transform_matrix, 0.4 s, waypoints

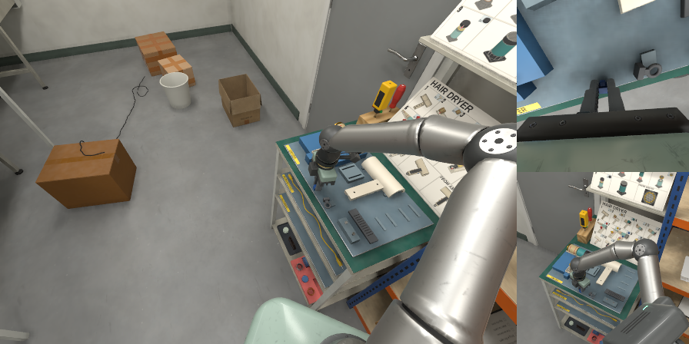R 536 172 853, 0 0 -100, -88 -48 0, 13. Camera 2 179 1546, 58 24 -78, 38 -92 0
matrix: 0.482 -0.876 -0.003 0.536 -0.876 -0.482 -0.002 0.172 0.000 0.003 -1.000 0.853; gripper: 0.013

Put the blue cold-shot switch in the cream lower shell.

matrix: 0.198 -0.980 -0.003 0.581 -0.980 -0.198 0.000 0.161 0.000 0.003 -1.000 0.883; gripper: 0.009
